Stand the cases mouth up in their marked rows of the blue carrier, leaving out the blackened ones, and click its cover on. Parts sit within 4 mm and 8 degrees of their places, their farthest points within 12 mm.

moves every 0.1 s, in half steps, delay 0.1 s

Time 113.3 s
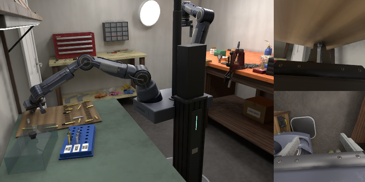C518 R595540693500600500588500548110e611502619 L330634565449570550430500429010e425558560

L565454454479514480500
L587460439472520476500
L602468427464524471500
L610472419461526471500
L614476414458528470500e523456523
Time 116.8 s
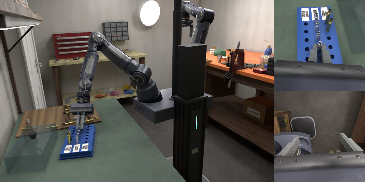C518 R595540693500600500588500548110e611502619 L426628486497572431400500504010e439531582

hold
hold
hold
hold
hold
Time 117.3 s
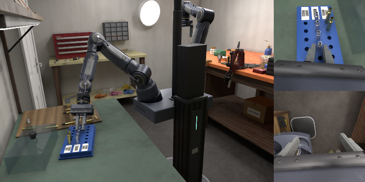C518 R595540693500600500588500548110e611502619 L426629486497572431400500504019e438532582

hold
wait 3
L498494516507500500500
L494492538516500499505
L487490567532500498500
L479490594548498499500
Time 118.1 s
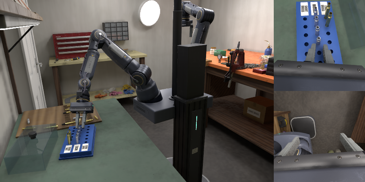C518 R595540693500600500588500548110e611502619 L425628492498578437400500504019e442528581

L473492614562498499500
L468496632573498497500
L464496637575500498500
L460496645578500498500
L460496642578500498500
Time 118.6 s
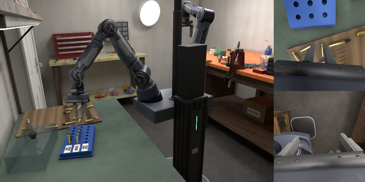C518 R595540693500600500588500548110e611502619 L417627524500600491400500503024e459513565

L459496643581498499500
L459498640579498500500
L460498638577498499500
L462504624571498498500
L468510603560498500500
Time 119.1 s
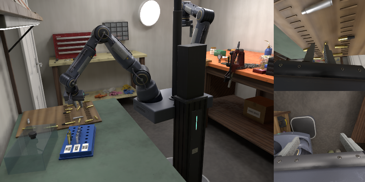C518 R595540693500600500588500548110e611502619 L406626561502582557400500502024e451520560

L478514572544498502500
L489512541527498501500
L496508519
hold
L501500502
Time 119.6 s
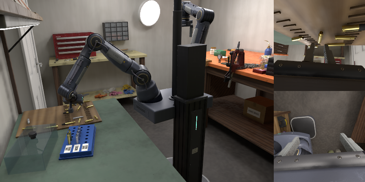C518 R595540693500600500588500548110e611502619 L402629575501563578400500501024e441530557

hold
hold
hold
L502510499500502500500
L502522499
L502526499
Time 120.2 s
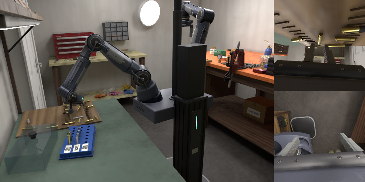C518 R595540693500600500588500548110e611502619 L402631575502563578400500502024e441531557

L503522501500500500476
L504512499
hold
L502502499
hold
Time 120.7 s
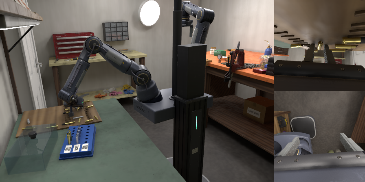C518 R595540693500600500588500548110e611502619 L402634575502563578400500502019e438534557

hold
L502500499
L503488491496502501500
L506474479488504501500
L510460454477506501500
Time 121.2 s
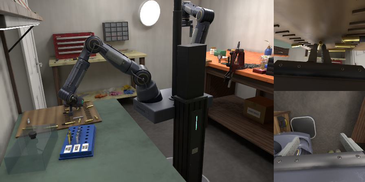C518 R595540693500600500588500548110e611502619 L402633573502565576400500503010e439534557

L518454426463508503500
L523458398450510505500
L527464378441514506500
L530470365437516506500
L528476361435514507500
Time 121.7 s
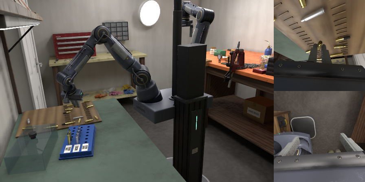C518 R595540693500600500588500548110e611502619 L407623549505590544401499513010e450521560

L525480358435514510500
L524482359436516512500
L525486358437516513500
L525488361438514515500
L524492359437514518500
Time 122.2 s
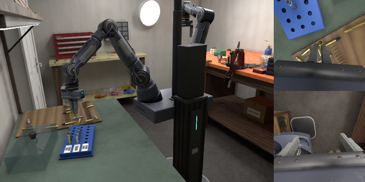C518 R595540693500600500588500548110e611502619 L414618511496599487403500526010e460513562

L520498364440516518500
L518510380447514518500
L516522405458510516500
L513528436469506511500
L507526464483504507500
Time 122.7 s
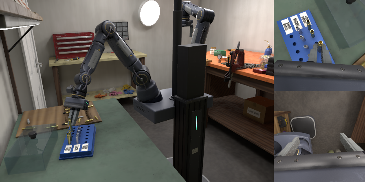C518 R595540692500600500588500548110e611502619 L418621481478581446407500537010e457515560

L504516485
hold
L503500501500500500500
hold
hold
L500502500
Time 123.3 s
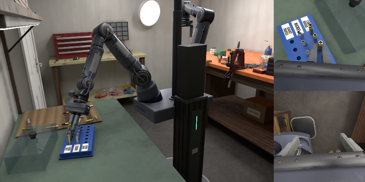C518 R595540693500600500588500548110e611502619 L419623478476578442408500538010e454518558

L498504501
L500506500
L503508501
L503510501
L500510500
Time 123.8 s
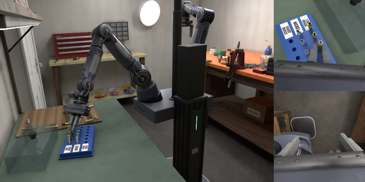C518 R595540693500600500588500548110e611502619 L419625478476578442408500538010e453519558

L500512500
L503510501
L503510501
L502510499500500500510
L500506500500500500509
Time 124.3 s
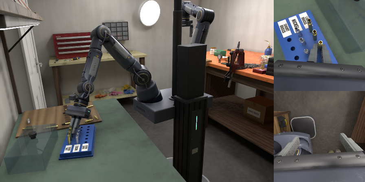C518 R595540693500600500588500548110e611502619 L419629478476578442408500538010e451521557

hold
hold
hold
hold
hold
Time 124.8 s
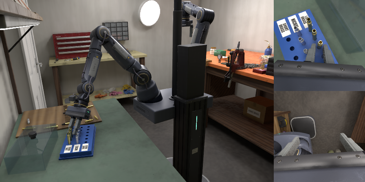C518 R595540693500600500588500548110e611502619 L419629478476578442407500538019e450522556

hold
hold
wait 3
L503484505
L505466511500498500505
L504444521503494498500
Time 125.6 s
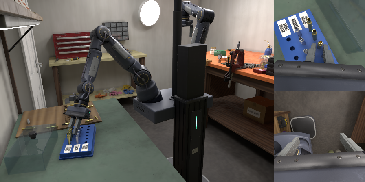C518 R595540692500600500588500548110e611502619 L419628478476578442407500538019e451521557

L501428531509484496500
L490426538523468494500
L476436543533452492500
L460454544542440494500
L443474548548432499500
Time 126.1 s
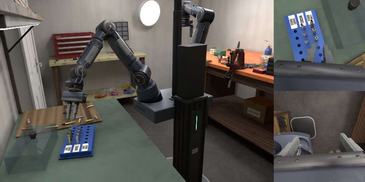C518 R595540693500600500588500548110e611502619 L418613485488585449402499522019e456515569

L432496546549430505500
L421510543549430513500
L417518538549430520500
L415522535546430525500
L413526532543428532500
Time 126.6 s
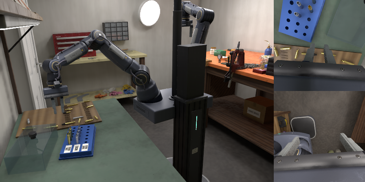C518 R595540693500600500588500548110e611502619 L398610498503600493411499455024e441529563

L411530528539428537500
L411530521532428541500
L409534518528428546500
L411534514521428549500
L416536508513430549500
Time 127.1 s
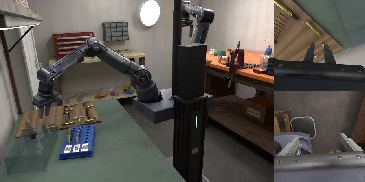C518 R595540692500600500588500548110e611502619 L374618506465592516457500410024e437536556

L424538505508434548500
L440540500503444541500
L462534497500458529500
L482526495498474516500
L495514496497488507500
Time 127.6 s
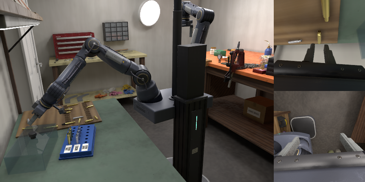C518 R595540693500600500588500548110e611502619 L355627507430572495508501400024e436537558

hold
hold
hold
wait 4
L496502501
L488508503500504500500
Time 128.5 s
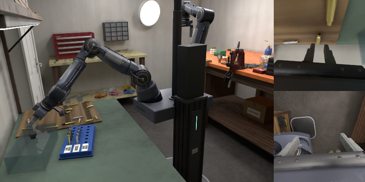C518 R595540693500600500588500548110e611502619 L354629507429570491513500401024e435538558

L489516505
L497520502
L500518500
L502516499501500502476
hold
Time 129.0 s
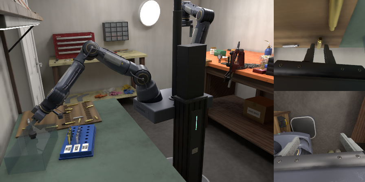C518 R595540693500600500588500548110e611502619 L352634508429570492511500401024e433542557

L503500501500500500500
hold
hold
hold
L503498501
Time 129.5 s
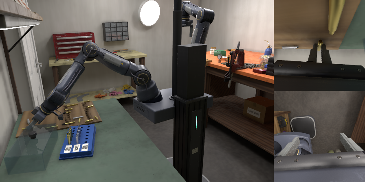C518 R595540693500600500588500548110e611502619 L352634507428569492511500401010e433542556

L506486501501502497500
L508470502501508494500
L519450499500520486500
L537442497499534474500
L558446493497550459500
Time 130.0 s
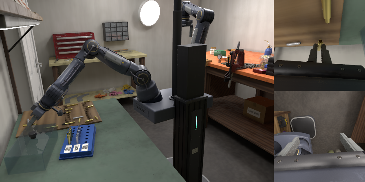C518 R595540693500600500588500548110e611502619 L355628508433575499501499400010e435539557

L577456489492560448500e497508492
L589468482485564445500
L595474477479568447500
L598480473471568450500
L598484470466570453500
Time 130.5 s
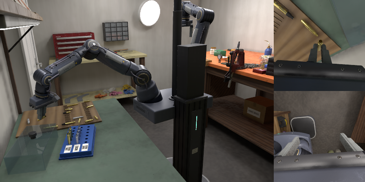C518 R595540692500600500588500548110e611502619 L376618503479597512447499415010e435540555

L594488468459570457500
L592490465456568462500
L589492464450570468500
L586496464448568477500
L583502462443570483500
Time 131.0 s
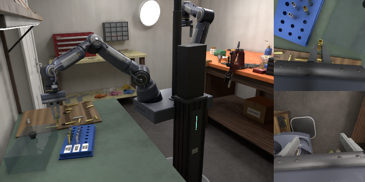C518 R595540693500600500588500548110e611502619 L400616494509596474407499463010e438533565

L576510463443568490500
L562520470449562496500
L548528478460550501500
L530530487474534501500
L518526495486518500500
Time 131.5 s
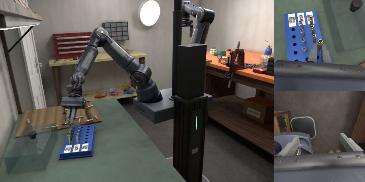C518 R595540693500600500588500548110e611502619 L416620485489575435401500516010e445525578

L511516498494508502500
L504504499
hold
hold
hold
L502502499
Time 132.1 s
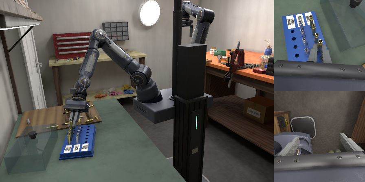C518 R595540693500600500588500548110e611502619 L418623485485572432402500522010e443527579

L502504499
L502508499
L503510501
L503510501
L500510500
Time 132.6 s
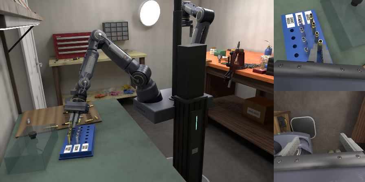C518 R595540693500600500588500548110e611502619 L418625485485572432402500521010e442528578

L500510500
L502510499
L503510501
L503510501500500500510
L502506499500500500509
